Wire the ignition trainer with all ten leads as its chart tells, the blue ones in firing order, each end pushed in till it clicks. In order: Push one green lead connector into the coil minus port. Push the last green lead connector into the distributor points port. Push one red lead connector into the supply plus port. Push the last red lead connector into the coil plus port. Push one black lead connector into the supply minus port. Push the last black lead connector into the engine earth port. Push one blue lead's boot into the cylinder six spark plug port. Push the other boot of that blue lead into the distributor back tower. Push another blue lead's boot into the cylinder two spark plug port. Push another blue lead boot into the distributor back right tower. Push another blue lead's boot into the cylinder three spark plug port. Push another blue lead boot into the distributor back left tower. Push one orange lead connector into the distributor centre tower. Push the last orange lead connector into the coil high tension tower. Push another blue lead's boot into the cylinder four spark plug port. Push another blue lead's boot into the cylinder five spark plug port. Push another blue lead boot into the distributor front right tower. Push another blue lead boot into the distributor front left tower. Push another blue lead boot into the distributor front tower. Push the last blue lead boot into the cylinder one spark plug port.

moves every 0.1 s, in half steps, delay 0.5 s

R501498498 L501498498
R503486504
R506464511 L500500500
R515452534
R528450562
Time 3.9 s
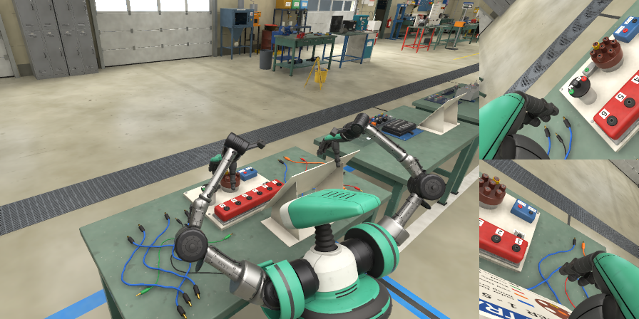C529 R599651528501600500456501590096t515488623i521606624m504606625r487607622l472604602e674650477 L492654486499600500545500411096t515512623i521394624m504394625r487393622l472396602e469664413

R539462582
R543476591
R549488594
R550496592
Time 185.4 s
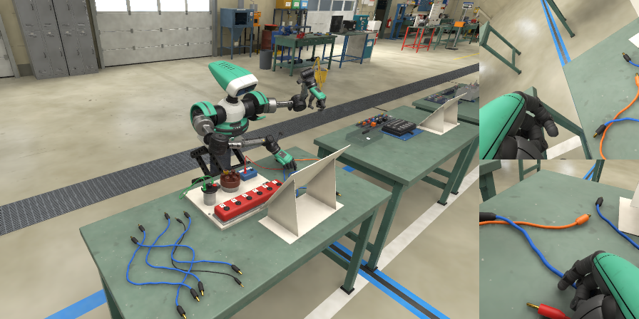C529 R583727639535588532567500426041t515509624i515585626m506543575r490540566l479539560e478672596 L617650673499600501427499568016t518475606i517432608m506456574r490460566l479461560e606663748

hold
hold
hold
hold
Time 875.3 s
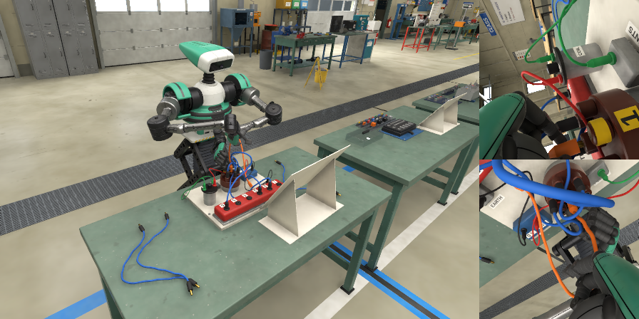C529 R511652578554514583454587515072t515488623i516605624m506544575r490540566l479539559e416636558 L496697579572545446559503581002t513464624i515439627m506455563r490457556l478458551e552649649

L505510503502516501500
L505512503503516499500
L505512503503516499500e517482515
L505514503502516501500e517484515
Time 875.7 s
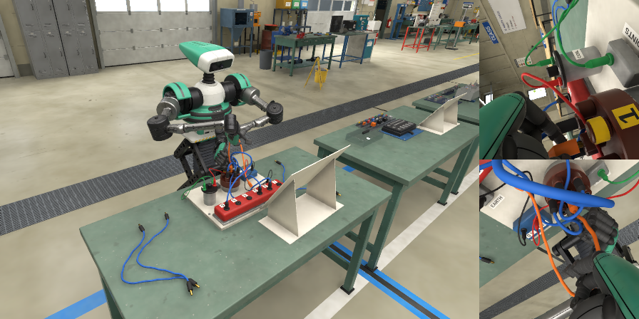C529 R511652578554514583454587515072t515488623i516605624m506544575r490540566l479539559e416636558 L496697579568544441565503576001t513463624i515439626m506455563r490457557l478458551e555647651

L505514503502516501500e518486517
L507516503503518499500
L507516503503518499500
L505518503504514500500
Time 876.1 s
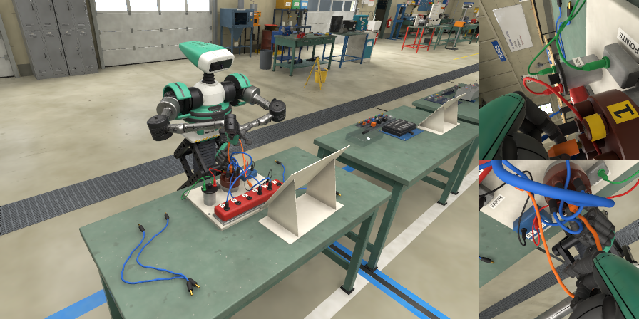C529 R511652578554514583454587515072t515488623i516605624m506544575r490540566l479539559e416636558 L496698579560544433573503568001t512463624i515439626m506455563r490457556l478458551e559644654

L506514501
L504516500
L504518500
hold
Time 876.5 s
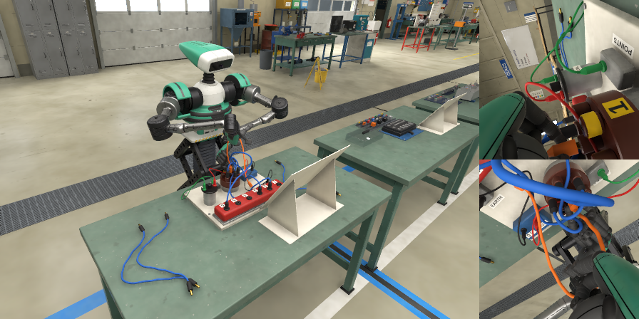C529 R511651578554514583454588515072t515488623i516605624m506544575r490540566l479539559e416636558 L496699579552544426581503559001t512462624i515439626m506455563r490457556l478458551e562642658

L504518500
hold
hold
L504508500t508468484i508538480
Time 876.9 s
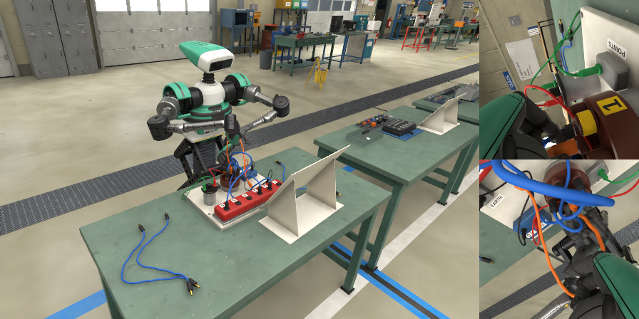C529 R511651578554514583454588515072t515488623i516605624m506544575r490540566l479539559e416636558 L496699579548544424583503555001t511462624i515439626m506455563r490457556l478458551e563641659

L504500502t506482493i504523490m500502503r500501503l500501501
L504500502t504502499i501503497m500501508r500501504l501502506
Lt503511501i500494499m500501509r500502506l501502505
L504500502500500500500t503512501i500494499m500500507l500501503
L502500501t502512501i500495500m500501504r500500502l500500502
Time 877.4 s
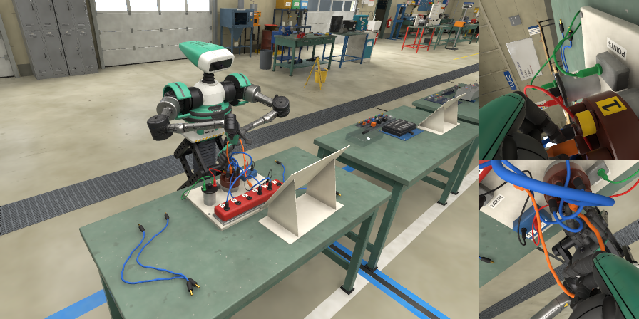C529 R511651578554514583454587515072t515488623i516605624m506544575r490540566l479539559e416636558 L496699579548544424583503555000t511462623i515439627m506455563r490457556l478458551e563641659

Lt501509500m500500502r500500502l500500502
Li499500500
Li500501500r500500502l500500502
L493492506t500501500r500500502l500500502
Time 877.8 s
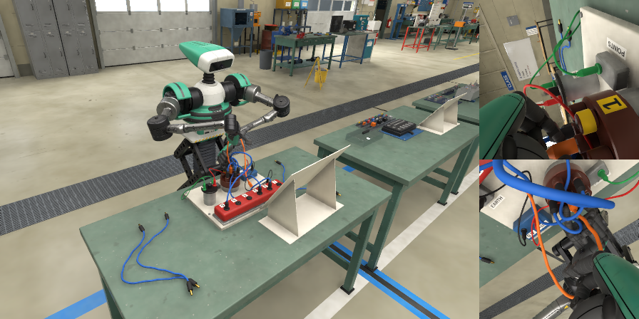C529 R511652578554514583454587515072t515488623i516605624m506544575r490540566l479539559e416636558 L497699580548545425583502555010t515470624i515434625m507456572r490460562l479461556e564641660

L484484515
L477476525t500499501e495488491
L475470530t500498501r500500501
L473466534t499498501
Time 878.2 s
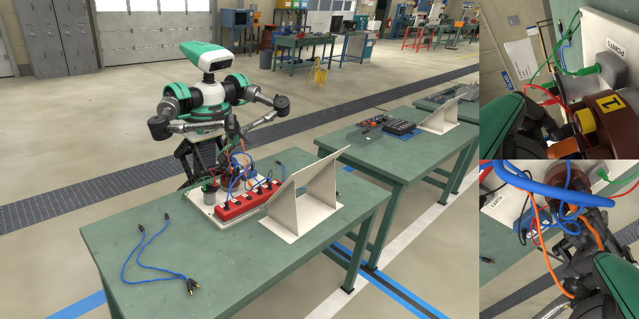C529 R511652578554514583454587515072t515488623i516605624m506544575r490540566l479539559e416636558 L497699580548545425583502555019t516478624i515432625m507457574r490459564l479461558e564641660

L470464535t499498500
L472464536t499498500
L473466534e492488485
L478472527
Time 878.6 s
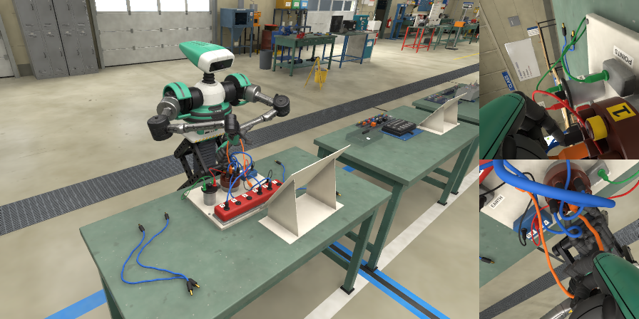C529 R511651578554514583454587515072t515488623i516605624m506544575r490540566l479539559e416635558 L492695584548545425583503555018t516477625i515432625m507457574r490459566l478461559e563639658

L484480519
L493488510
L498496504
hold
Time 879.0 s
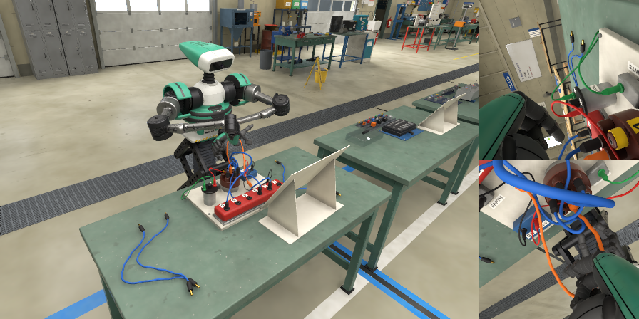C529 R511652578554514583454587515072t515488623i516605624m506544575r490540566l479539559e416636558 L486687591548545425583503555015t515474625i515433625m507456574r490459566l478461560e562637656

hold
R510480487t500503501i499497501
R524466474497498501500t500509501i499491501
R536480471485488504500t500511501i500488501
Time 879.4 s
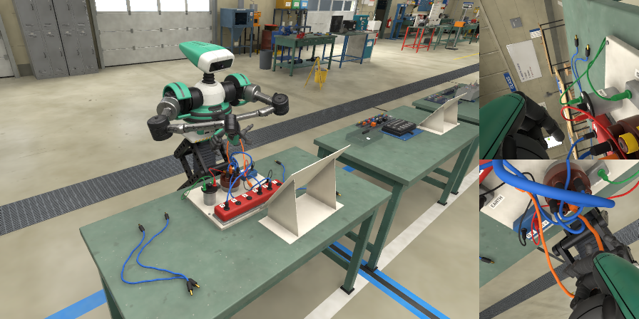C529 R511652578554514583454587515072t515488623i516605624m506544575r490540566l479539559e416636558 L484684594548545425583503555015t515474625i515433625m507456574r490459566l478461560e561636655

R541506475471476506500t500512500i500488500
R534520485462468506500t500511500i500488500
R524524496459466507500t500512500i500487500
R518522500461466508500t500514500i500487500e552454516
R517520501461464508500t500513500i500488500e551442519
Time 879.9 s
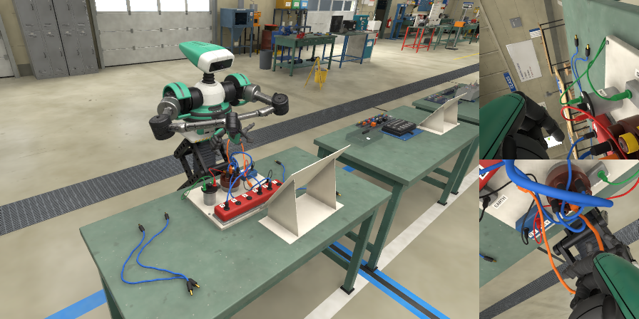C529 R514647574552516584453587513062t515494624i515598625m506544575r490540566l479539559e424633558 L484684594548545425583502555015t515474625i515433625m507456574r490459566l478461560e561637655

R517522501460464510500t500511500i500495500e546440524
R517526501460464510500t500507500i500495500e545448526
R515534501460464510500t500502500e544462525
R514540502463464509500t500499500i500499500
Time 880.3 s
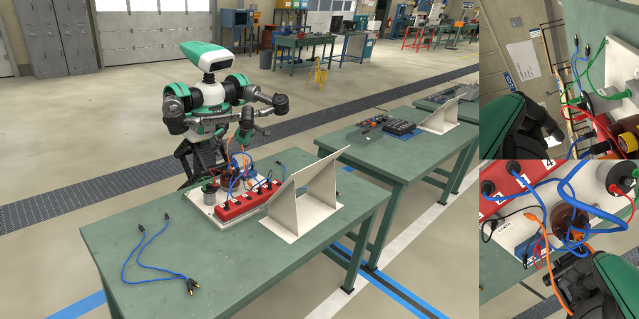C529 R519653571530541586450584478040t515508624i515582625m506544575r490540566l479539560e439625560 L484685594548545425583503555015t515474625i515433625m507456574r490459566l478461560e561637655

R514552504464464510500t501506499i501493499m500500499l500500499
R515564505464466510500t500502500i500499500m500499500l500500501
R514580504466468511500t500507499i500493499m500500499l500500499
R513592506469470510500t499498500i499502500m500500501l500500501
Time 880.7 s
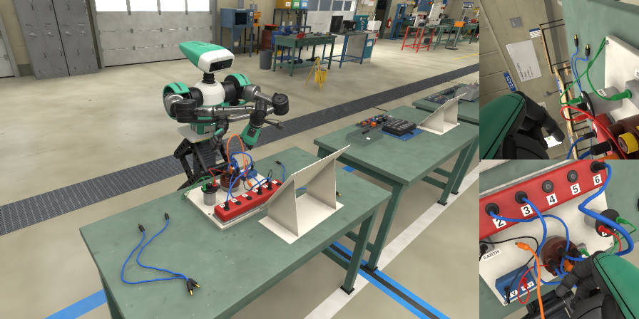C529 R522658571504565576455569443023t515521624i515574625m506544575r490540566l479539559e449614566 L484685594548545425583502555015t515474625i515433625m507456574r490459566l478461560e561637655

R509602504474476508500t500498500e533528515
R507606503481482507500m500500501e528532515
R504596502489490504500
R502582501
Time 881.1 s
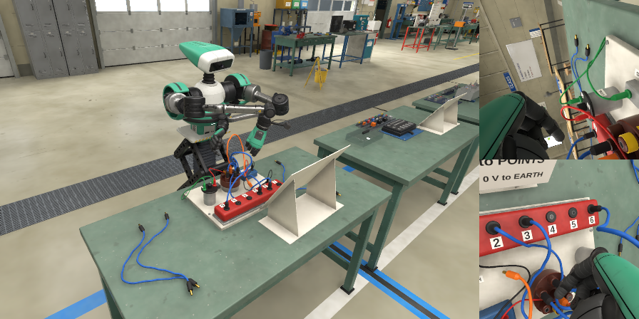C529 R524671571481582554470548418018t515524624i516570625m506543574r490540566l479539560e456616570 L484684594548545425583502555015t515474625i515433625m507456574r490459566l478461560e561637655

R502558501
R500540500
R500520500
hold
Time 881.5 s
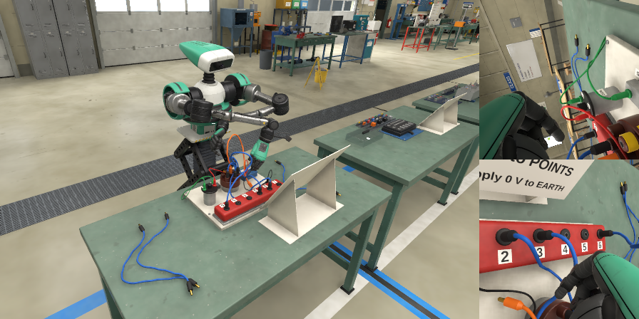C529 R526693571468587536482532407020t515522624i515571625m506543575r490540566l478539560e463623573 L484684594548545425583503555015t515474625i515433625m507456574r490459566l478461560e561637655

hold
hold
R496502503
R494506504501502498500
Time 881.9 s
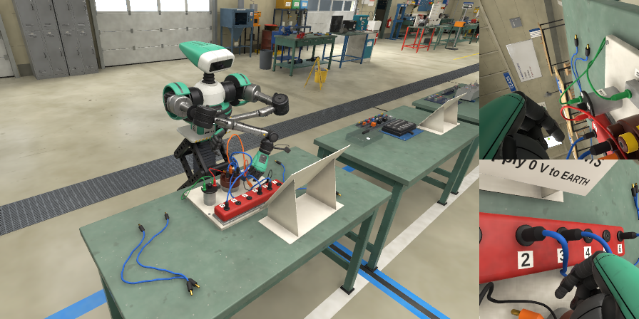C529 R526705571467588535482531407020t515522624i515571625m506543575r490540566l478539560e464628574 L484684594548545425583503555015t515474625i515433625m507456574r490459566l478461560e561636655

R492508503
R492508503500502500500
R492510503500502500500
R492510503500502500500
R492508503500502500500
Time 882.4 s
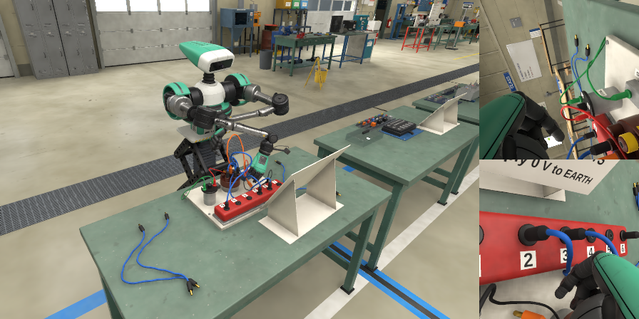C529 R526706571468588535482531407020t515522624i515571625m506543575r490540566l478539560e463628573 L484684594548545425583503555015t515474625i515433625m507456574r490459566l478461560e561636655

R493508506500502500500
R493508506500502500500
R492508503500502500500
R492508503500502500500
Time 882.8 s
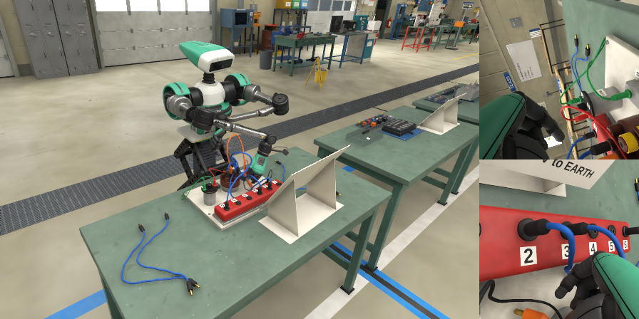C529 R524708572469588536481531407020t515522624i515571625m506543575r490540566l478539560e462629572 L484684594548545425583503555015t515474625i515433625m507456574r490459566l478461560e561636655

R492510503500502500500
R494510504500502500500
R494508504
R496508505
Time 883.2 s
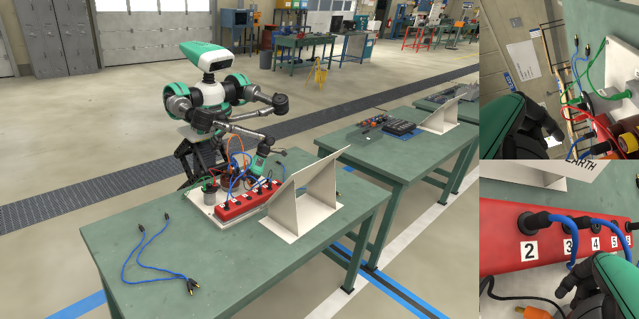C529 R523709573470588536480531407020t515522624i515571625m506543575r490540566l478539560e461630572 L484684594548545425583503555015t515474625i515433625m507456574r490459566l478461560e561636655

R496510505
R496510505
R496510505r500501501
R496510505
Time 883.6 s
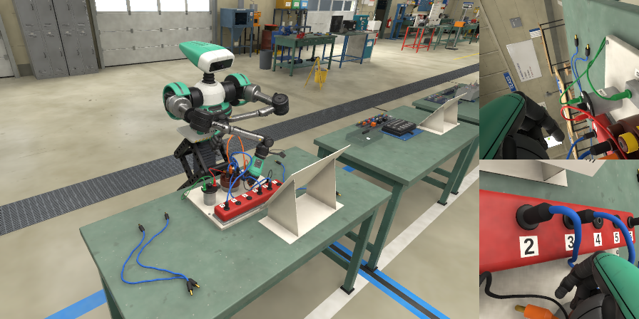C529 R521712573470588537478531408020t515522624i515571625m506543575r490540566l478539560e461631571 L484685594548545425583503555015t515474625i515433625m507456574r490459566l478461560e561636655

R496510505
R496510505
R497510505
R497510505
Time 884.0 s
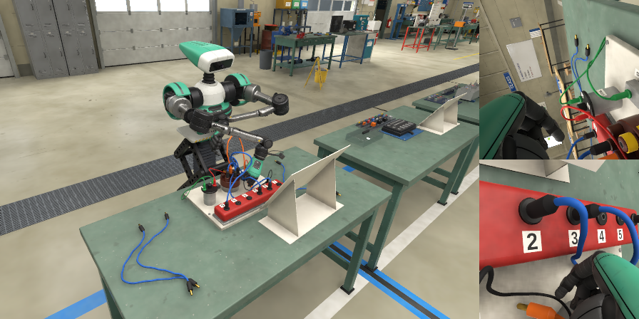C529 R520714574470588537478531407020t515522624i515571625m506543575r490540566l478539560e460632571 L484684594548545425583503555015t515474625i515433625m507456574r490459566l478461560e561636655

R496510505501502498500r501499499
R495510506
R500500500500500500500
R501494498
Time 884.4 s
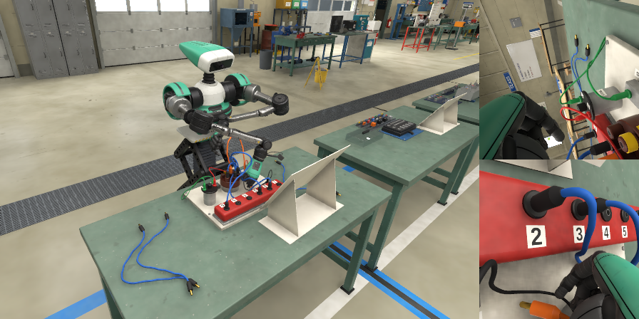C529 R519716575470588537478531407020t515522624i515571625m506543575r490541567l478539560e460633571 L484684594548545425583503555015t515474625i515433625m507456574r490459566l478461560e561636655

Rl500500499
Rr499500500
R500500500
hold
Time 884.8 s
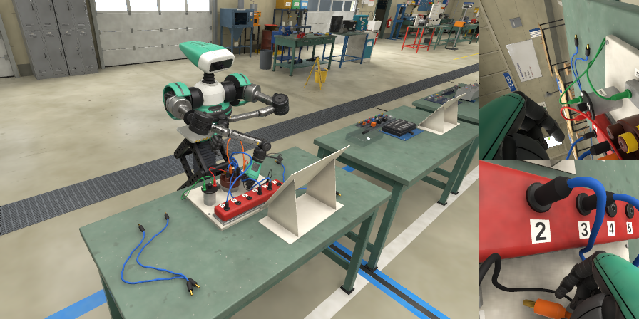C529 R519718576471588537478531408020t515522624i515571625m506543575r491540566l478539560e460634571 L484685594548545425583503555015t515474625i515433625m507456574r490459566l478461560e561637655

hold
hold
R497502501501504494500
R493504501503508488500r500501501
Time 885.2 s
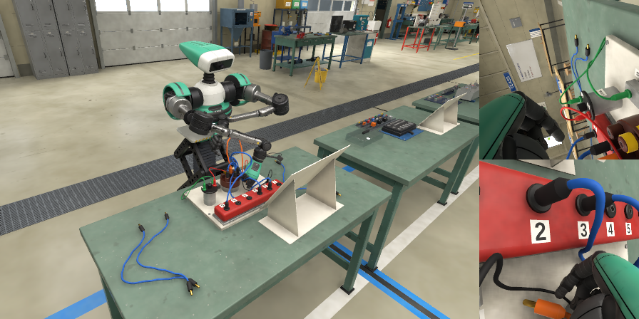C529 R519717576470588537478531408020t515522624i515571625m506543575r490540566l478539559e460634571 L484684594548545425583503555015t515474625i515433625m507456574r490459566l478461560e561636655

R488506501505508485500
R488508503506510483500
R492506503504508486500
R496504503
hold
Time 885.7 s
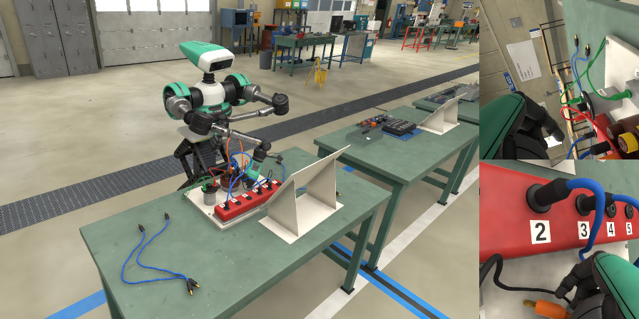C529 R519718576473589538477532408020t515522624i515571625m506543575r490540566l478539559e458634569 L484684594548545425583503555015t515474625i515433625m507456574r490459566l478461560e561636655

Rr500500499
hold
R497502501501500498500
R497502501500500496500i500501500
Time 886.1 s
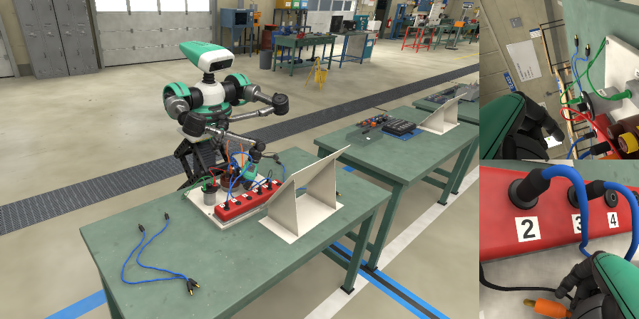C529 R518719576484590541476537410020t515522624i515571625m506543575r490541567l478539559e452634566 L484685594548545425583503555015t515474625i515433625m507456574r490459566l478461560e561636655

R497502501t500504500i500497500
R498502499501500498500
R497502501t500504500
Rt500503500i500497500
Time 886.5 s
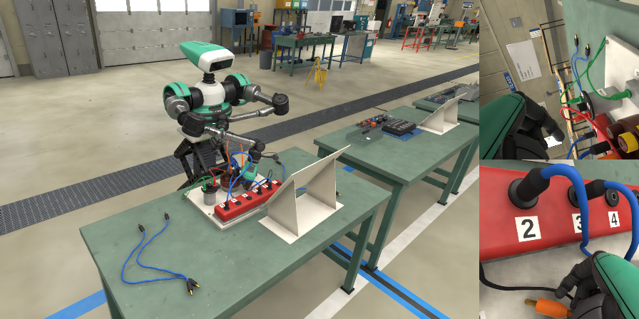C529 R518719576484590542476537410020t515522624i515571625m506543575r490541566l478539559e452634566 L484685594548545425583503555015t515474625i515433625m507456574r490459566l478461560e561636655

Rt500503500i500497500
Rt500503500i500497500
Rt500503500i500496500
Rt500503500
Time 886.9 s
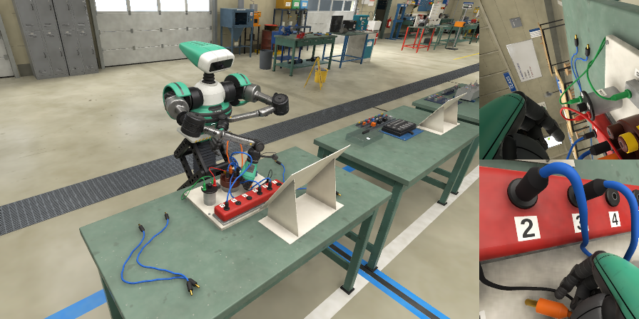C529 R518719576486590542477538410017t515525624i515570625m506543575r490540566l478539559e452634566 L484685594548545425583503555015t515474625i515433625m507456574r490459566l478461560e561636655

Rt500503500i500496500
Rt499503500i500496500
Rt499503500i500496500
Rt499503500i500496500
Rt500504500i500496500
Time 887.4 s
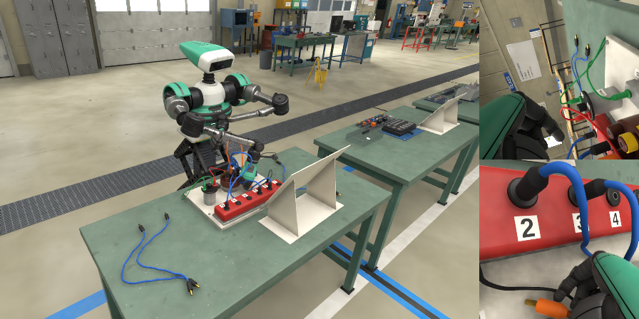C529 R518720576486590542477538410010t515529624i515566625m506543575r490540566l478539559e451634565 L484685594548545425583503555015t515474625i515433625m507456574r490459566l478461560e561636655

Rt501503499i501496499m500500499
Rt501512496i502487496m500500497r500500498l501500498
Rt502520493i503480492r500500497
Rt502521492i504479491m500500497l501501497
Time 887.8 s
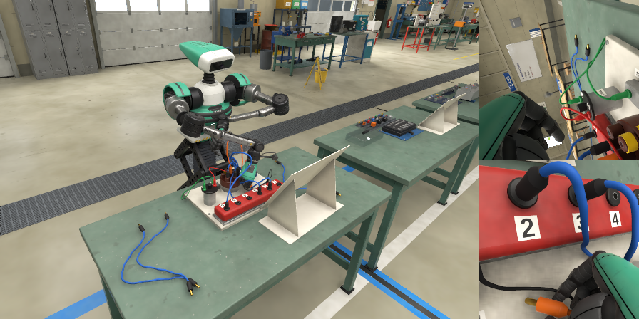C529 R518720576486590542477538410004t515533624i515561625m506543575r490540566l478539559e451634565 L484685594548545425583503555015t515474625i515433625m507456574r490459566l478461560e561636655

Rt502515494i503487494m500500497r500500497
Ri502487494m500500497r500500497l501501498
Rm500500497l500500498
Rm500500497r500500497l500500498
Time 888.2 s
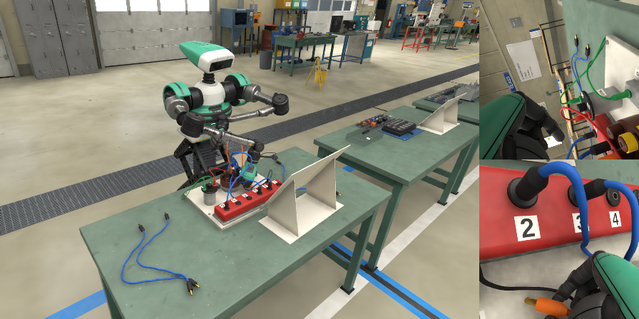C529 R518720576486590542477538410002t515535624i516559625m506543574r490540566l478539559e451634565 L484685594548545425583503555015t515474625i515433625m507456574r490459566l478461560e561636655

Rm500500497l500500498
Rt502513495i502488495m500500497r500501497l500501498
Rt502511496i502489496m500500497r500501497l500501498
Ri502490496l500501498
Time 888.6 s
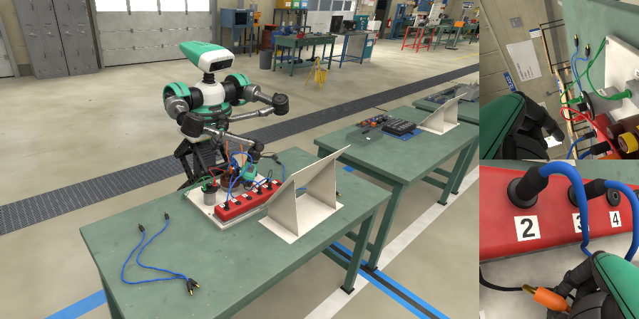C529 R518720576486590542477538410000t516542622i518551623m506544569r490540562l479540555e451634565 L484685594548545425583503555015t515474625i515433625m507456574r490459566l478461560e561636655

Rm500501498r500501498
hold
Rt500499502i499501502m500499510r500499509l501498508
Rm500499511
